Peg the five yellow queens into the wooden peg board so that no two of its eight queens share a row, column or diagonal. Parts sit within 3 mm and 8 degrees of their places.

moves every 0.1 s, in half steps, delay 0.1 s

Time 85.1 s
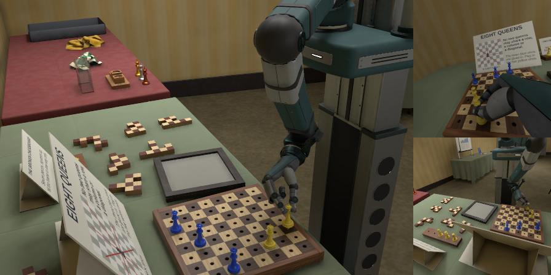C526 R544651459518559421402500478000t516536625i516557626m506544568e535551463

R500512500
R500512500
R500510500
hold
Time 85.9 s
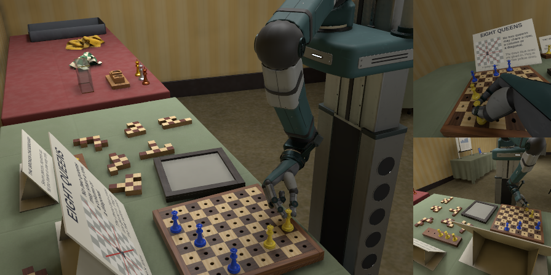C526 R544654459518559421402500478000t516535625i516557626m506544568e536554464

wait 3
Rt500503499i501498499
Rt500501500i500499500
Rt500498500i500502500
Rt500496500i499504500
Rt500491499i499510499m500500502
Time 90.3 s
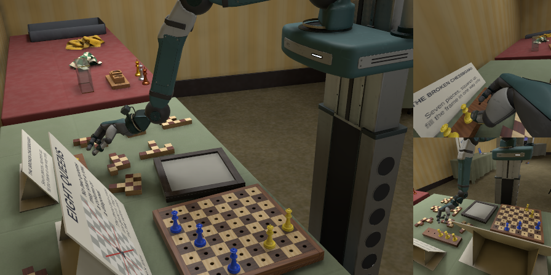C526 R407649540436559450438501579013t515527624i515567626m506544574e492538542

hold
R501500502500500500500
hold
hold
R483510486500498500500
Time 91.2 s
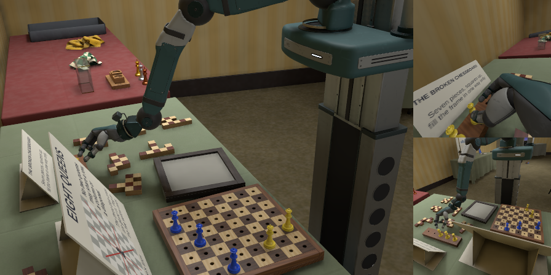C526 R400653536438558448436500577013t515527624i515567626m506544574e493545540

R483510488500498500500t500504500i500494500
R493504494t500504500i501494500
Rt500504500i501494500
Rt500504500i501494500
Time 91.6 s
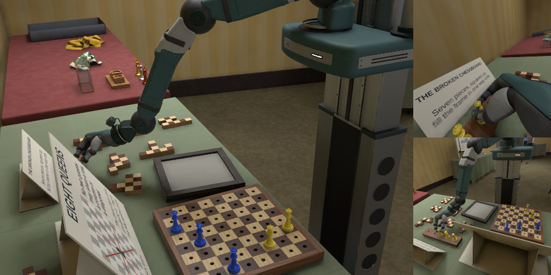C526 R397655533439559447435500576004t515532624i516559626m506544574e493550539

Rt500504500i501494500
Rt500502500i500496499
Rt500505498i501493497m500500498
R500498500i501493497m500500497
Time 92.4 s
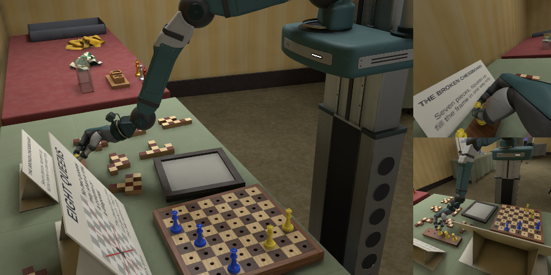C526 R397650533439559447435500576002t515533624i516555626m506544571e493546539

R554438460500494500500
R574456446500492500500
R586474439500490500500t501504499i501495498
R591488434500488500500t501506498i501493498m500500499
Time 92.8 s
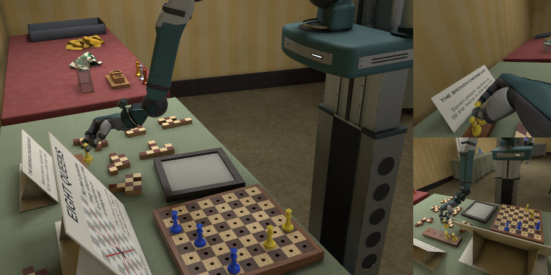C526 R410638525441559444432500573001t515534624i516556626m506544568e492529536

R592496432500488500500m500500498
R589500431500486500500t501507498i501493498
R592504432500486500500m500500498
R592506432498486501500m500500498
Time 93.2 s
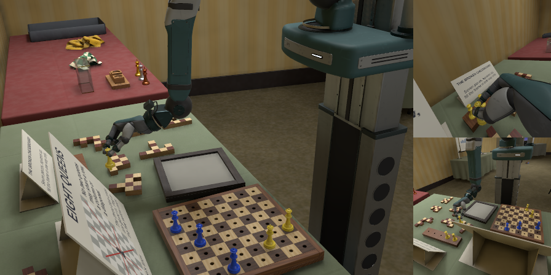C526 R429638513446559440425500567000t515534624i516555626m506544567e493522529

R592506432498484501500
R590506433500484500500
R590504433500482500500
R591504434500482500500
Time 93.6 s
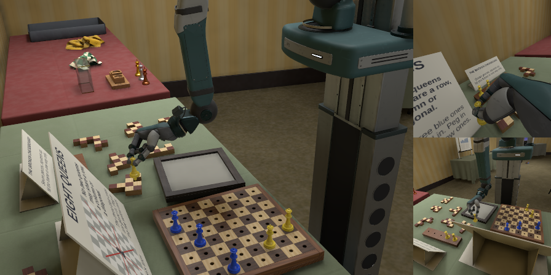C526 R448639500453559434419500558000t515534624i516555626m506544565e494522520

R591506434498480501500
R591506434498480501500
R589506435499478498500
R589504435499478498500
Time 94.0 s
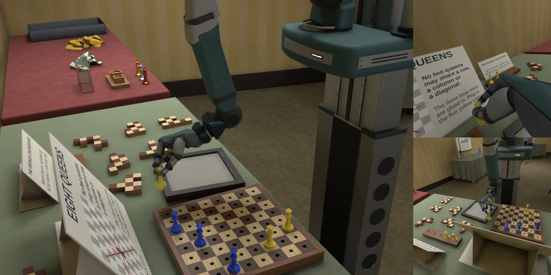C526 R468640487462559428411500546000t515534624i516555626m506544565e497524509

R589506435498476501500
R591508434498474501500
R591510434500474500500
R589510435500472500500
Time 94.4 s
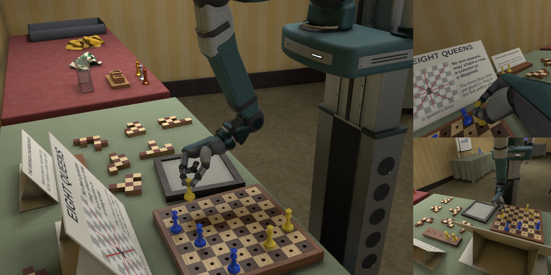C526 R487641474475559423405500531000t515534624i516555626m506544565e502528496

R583518440500474500500
R571522448499478498500
R546528466499486498500
R521530484
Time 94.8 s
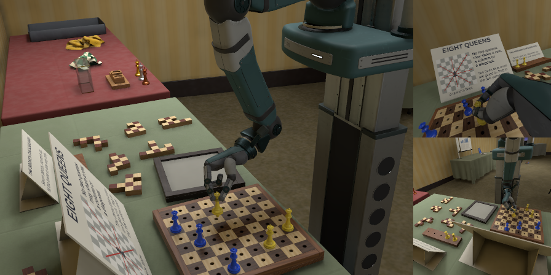C526 R503645463489559420401500514000t515534624i516555626m506544565e510534483

R506520495498498501500
R502508499
hold
R500500500
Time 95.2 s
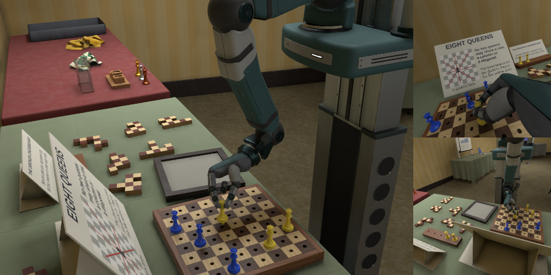C526 R504648462490558419401500513000t515534624i516555626m506544565e512539481

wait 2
R499502498
R497506497
R497510499
R498512501
R500512500
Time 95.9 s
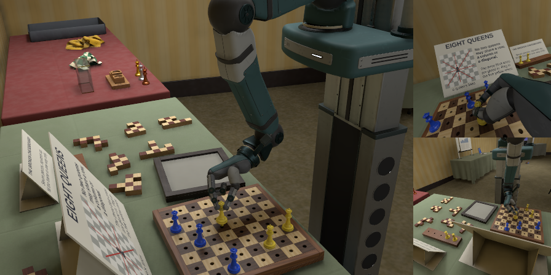C526 R504649462490558419401500513000t515534624i516555626m506544565e512540481

R500510500
R500510500
R500512500
R500512500502500499500
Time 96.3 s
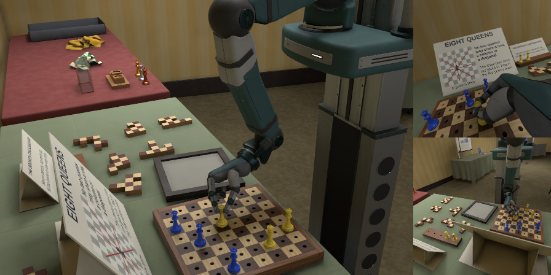C526 R504652462490558419401500513000t515534624i516555626m506544565e512542481

R500512500
hold
hold
hold
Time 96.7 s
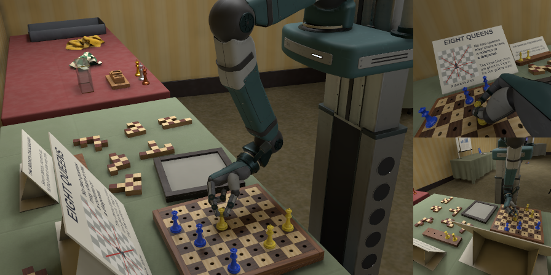C526 R504654462490559420401500512000t516534624i516555626m506544565e512544481

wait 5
Rt500504499i501496499
Rt500501500i500499500
Rt500498500i500501500
Rt500496500i499503500
Rt500493500i499509499m500500501
Rt500491500i499513499m500500502
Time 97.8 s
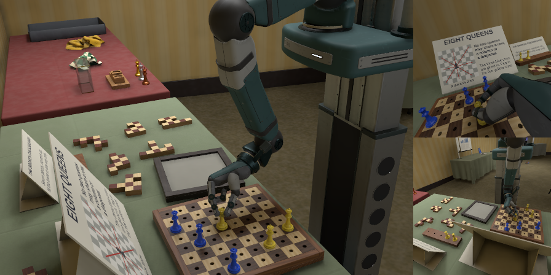C526 R504654462490559420401500512003t515532624i516556626m506544565e512544481

Rt500496500i499509499m500498504
Ri500504500m500497505
R500494504t500502500m500498504
R500478513500502500500m500500502
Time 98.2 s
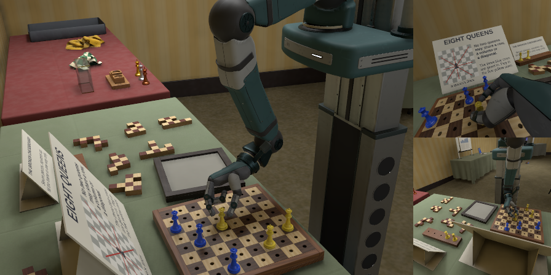C526 R504654462490559420401500512014t515526624i515567625m507542569e512544481

R492462526500506500500m500500502
R472456544502514499500m500501502
R448458559502522499500
R429470565502526499500
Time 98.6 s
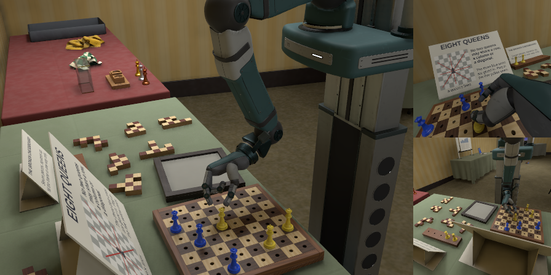C526 R501647467486559421402500518012t515527624i515567625m507542572e509538484

R421484567502526499500m500501501
R415494565503526501500m500501501
R413500564503524501500m500501501
R411504565502524499500m500501501
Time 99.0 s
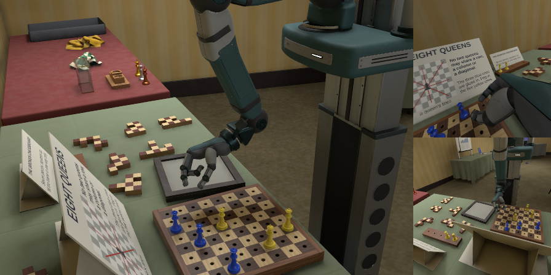C526 R487643478474560425406500533013t515527624i516567625m507542573e501531498

R411504565502522499500
R413506564504520498500
R411506565504520498500
R411506565502518499500
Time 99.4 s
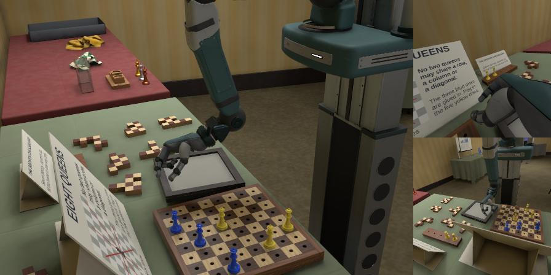C526 R466644492461562431413500549013t515527624i516567625m507543574e496528511

R411504565502518499500
R412506567504516498500
R412506567504516498500
R412506567502514499500
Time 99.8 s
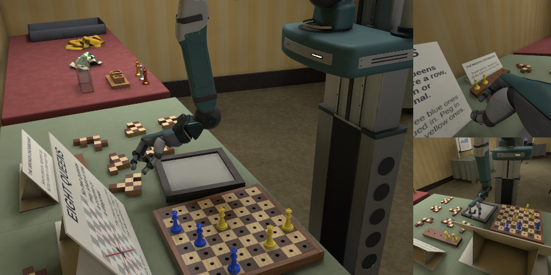C526 R450646503454562437419500559013t515527624i516567625m507543574e493527522

R412506567502514499500
R412504567504512498500
R413504566503512497500
R420506561501510497500
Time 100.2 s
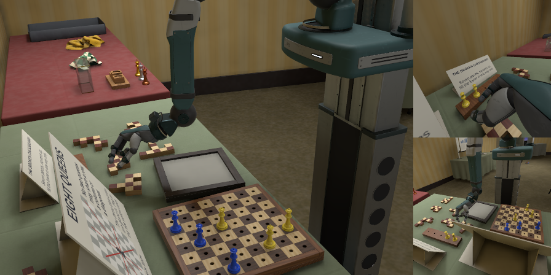C526 R428647518448564443426500567013t515527624i516567625m507544574e492529531

R430506554502508499500
R450502540502506499500
R469502527
R485500516
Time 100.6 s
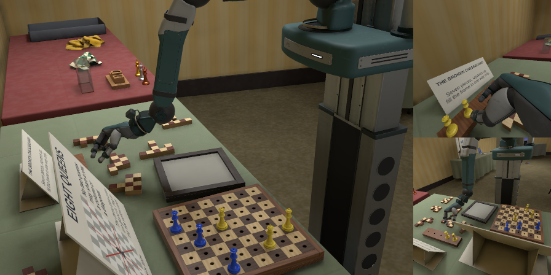C526 R414648527446565447430500571013t515527624i516567625m507544574e492533536

R494500507
hold
R499500503500500500500
hold
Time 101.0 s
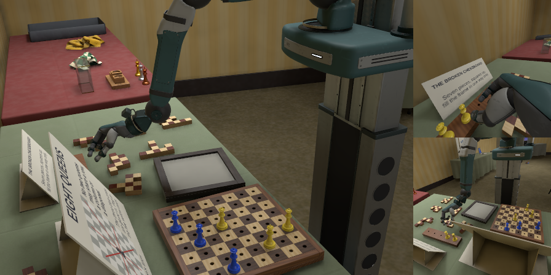C526 R411648529446566448431500572013t515527624i516567625m507544574e492534537

hold
R484510485500498500500
R469520470500494500500
R461526463500494500500
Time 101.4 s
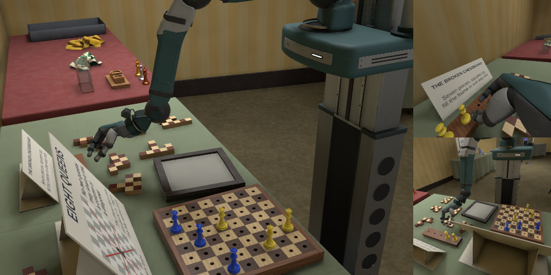C526 R410649529446566447430500572013t515527624i516567625m507544574e492535537

R462524465500494500500t500505500i500496500
R473518475
R484512485500498500500i500496500
Rt500504500i500496500
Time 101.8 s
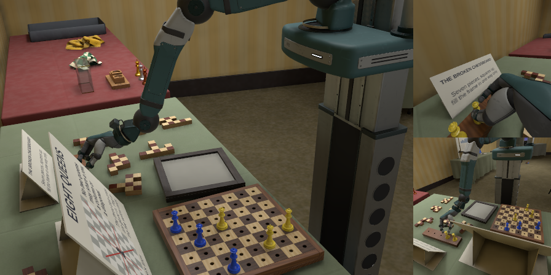C526 R403654521448566445428501569009t515531624i516564625m507544574e492543533

Rt500504500i500496500
Ri500496500
Rt499504500i500495500
Rt499504500i500495500
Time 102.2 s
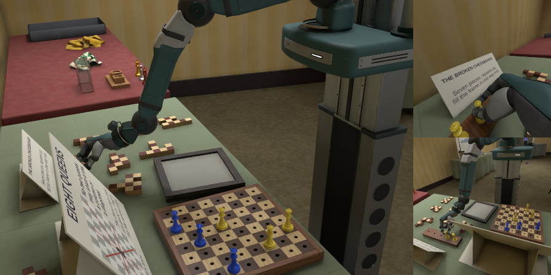C526 R402655521448566445427501569002t516535624i516560625m507544574e493545533

Rt500502499i500498499
R500498500t501504498i501496498m500500498
R500482500m500500497
R504464498t501507499i501494499
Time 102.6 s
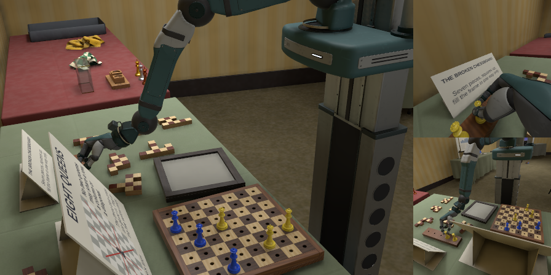C526 R402655521448566445427501569001t515535625i516558626m507544574e493544533

R531452490500498500500t500507499m500500497
R562454483m500500497
R588466475500496500500i501493498m500500497
R600480470500494500500t500507498m500500497
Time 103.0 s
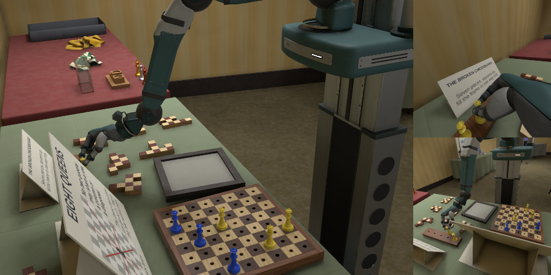C526 R408646519449566444427500568000t515537625i516558626m507544570e492533532

R608490466500492500500t501507498i501492498m500500497
R610494466500492500500m500500497
R610496466498492501500m500501498
R610498466498492501500
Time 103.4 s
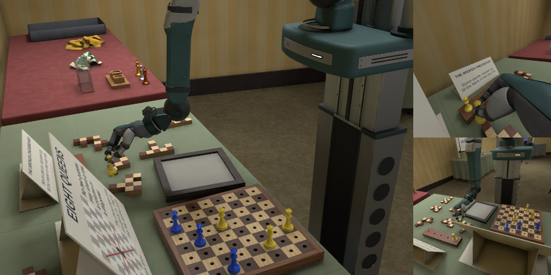C526 R430643514451566442424500565000t515537625i516558626m507544566e493524528

R609500464500490500500
R609500464500490500500
R610500466500490500500
R610500466497488499500
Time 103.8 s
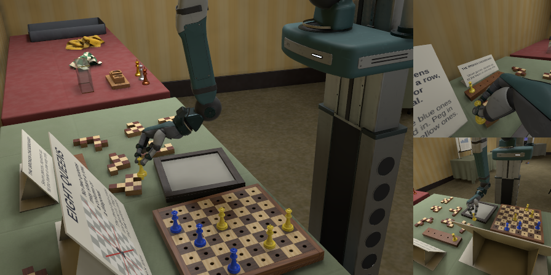C526 R453642508455566439420500560000t516536625i516558626m507545565e494522523

R611500465498486501500
R610500466500486500500
R610500466500484500500
R610500466498482501500
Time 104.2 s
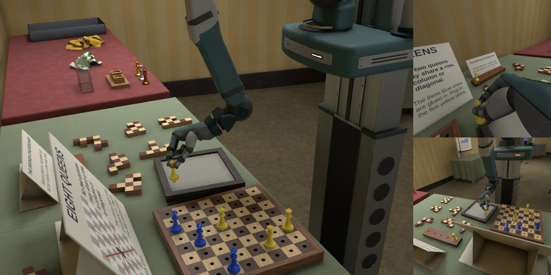C526 R476642502460566436415500553000t516537625i516558626m507545565e495526516

R610500466498482501500
R610502467499480498500
R610504467499476498500
R608506466500474500500
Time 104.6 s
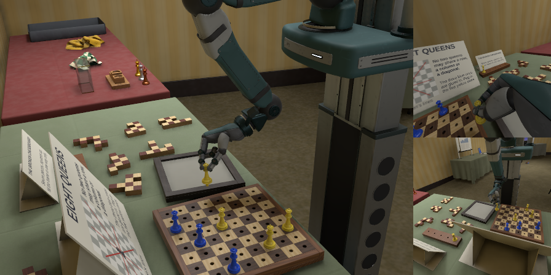C526 R499642496469565431409500541000t516537625i516558626m507545565e497535505

R599512470498474501500
R585518474498476501500
R554526484497484499500
R524530491t501505498i501495498
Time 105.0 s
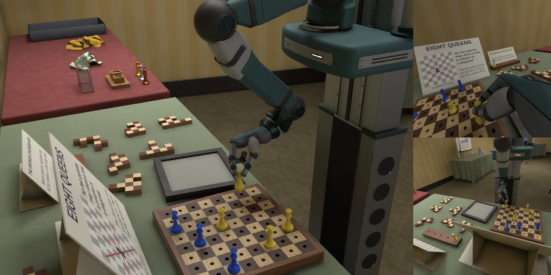C526 R519644490481566427403500525000t516537625i516558626m507545565e505548492

R507522497m500499501
R501510497500498500500m500499502
hold
R500500500
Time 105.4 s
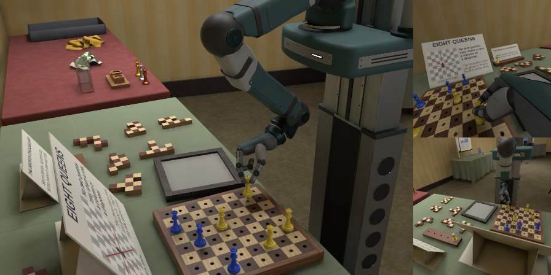C526 R523648489484565426402501521000t516536624i516558626m507544566e507553490

hold
hold
R501502502
R500504504500502500500
R498508505
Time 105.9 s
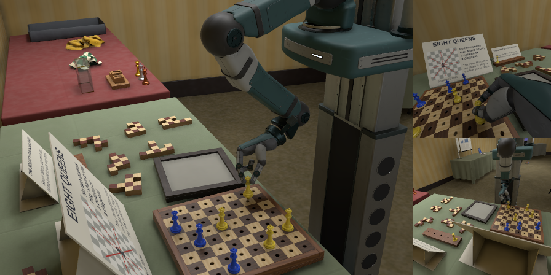C526 R523649489484565426402500521000t516536624i516558626m507544567e507553490

R497510503
R498510501
R500510500
R500512500
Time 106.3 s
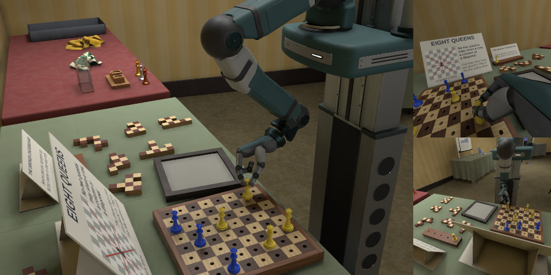C526 R522651489483565426403500522000t516536624i516558626m507544567e507555491

R500512500
R500512500
R500512500
R500508500
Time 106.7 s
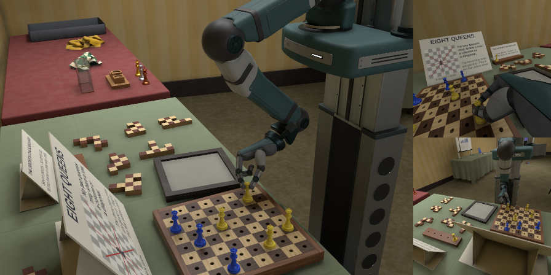C526 R522653489483565426402500522000t516536624i516558626m507544567e508557491

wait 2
Rt500503499i500497499m500500501
Rt500501500i500499500m500500501
Rt500498500i500502500m500500499
Rt500496500i500504500m500500499
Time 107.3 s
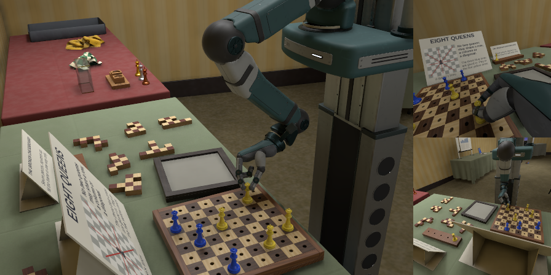C526 R522654489483565426402500522000t516536624i516558626m507544567e508558491

Rt500492500i499509500m500500501
Rt500492500m500499503
Rt499495500i499505500m499500505
Rm499500505
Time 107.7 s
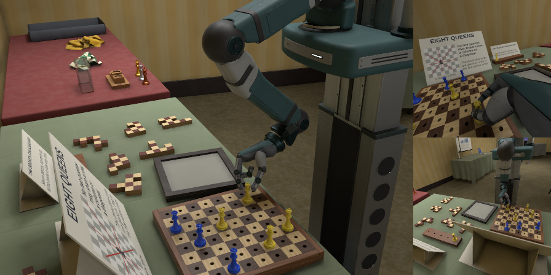C526 R522654489483565426402500522011t516529625i515565626m507544568e508558491

hold
hold
R500492504500502500500m500500502
R500474513500504500500
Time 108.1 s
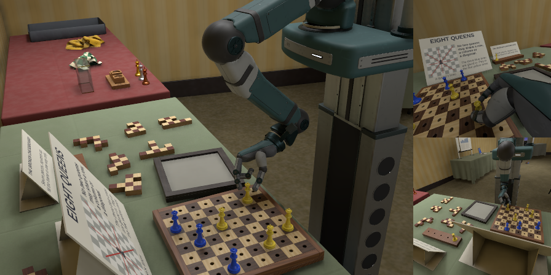C526 R522654489483565426402500522013t515527624i515567626m506543573e508558491

R486458522500512500500
R453454532498522501500
R424462537498528501500
R405476537498528501500
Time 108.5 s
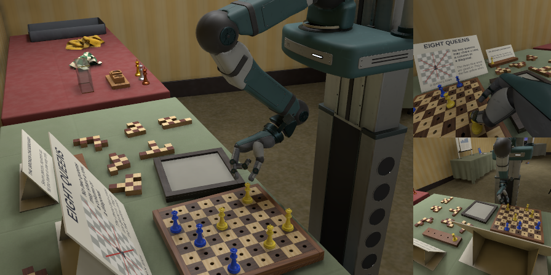C526 R518647494477565427405500530014t515527624i515567626m506543574e503551496

R394488533498526501500
R389498531498524501500
R388502529498520501500
R388506529501518502500
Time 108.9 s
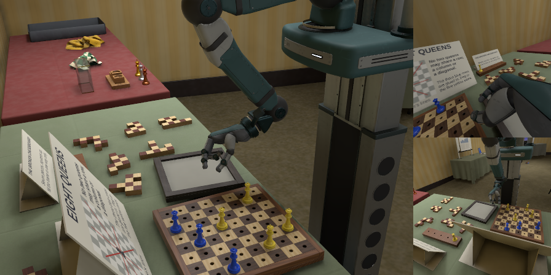C526 R497644500464563432412501547014t515527624i515567626m506543574e496538510

R388506529501516502500
R388506529500514500500
R387506527498514501500
R388508529498512501500
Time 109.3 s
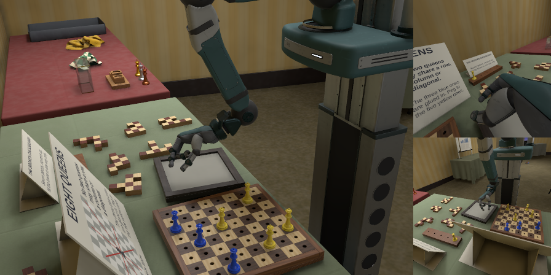C526 R476645505456562435417500556014t515527624i515567626m506543574e494531519

R388508529501510502500
R388506529501510502500
R389506531500510500500
R388508529500508500500
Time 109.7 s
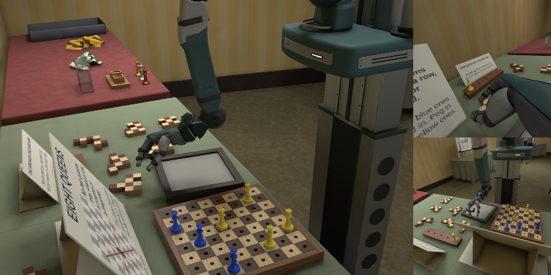C526 R449647510450561439423500563014t515527624i515567626m506543574e493529525

R392508529500508500500
R401506528499508503500
R414504524
R438504519500504500500
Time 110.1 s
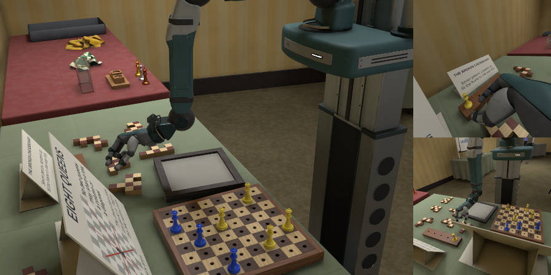C526 R426648515446560441426500568013t515527624i515567626m506543574e492532529

R462502513
R484502507500502500500
hold
R499500503
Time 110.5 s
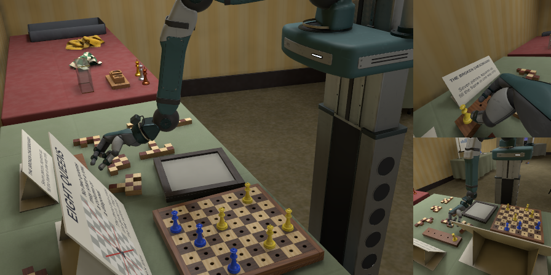C526 R417649517445560442428500569013t515527624i515567626m506543574e492535531

R499500503
hold
hold
R484510485500498500500
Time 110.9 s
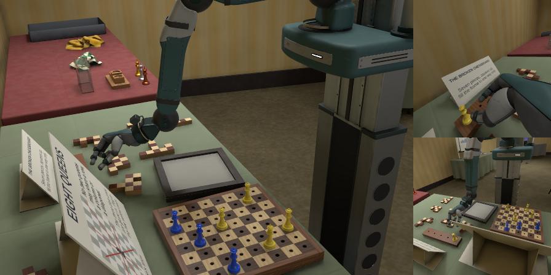C526 R416649517445560442428500569013t515527624i515567626m506543574e492535531

R468520468500494500500
R462526460500494500500
R466524463500494500500t500505500i500494500
R475518474500496500500
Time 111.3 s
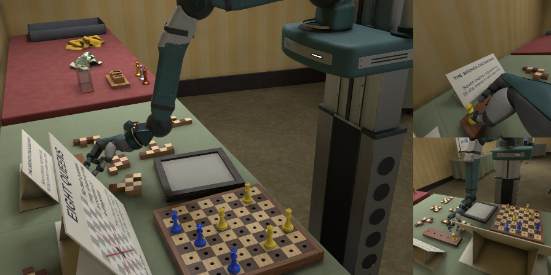C526 R411652512447560440426500567013t515527624i515567626m506543574e492541528

R484510485t500505500i500494500
R493502494t500505500i501493500
Rt500504500i501494500
R500500500t500505500i501493500
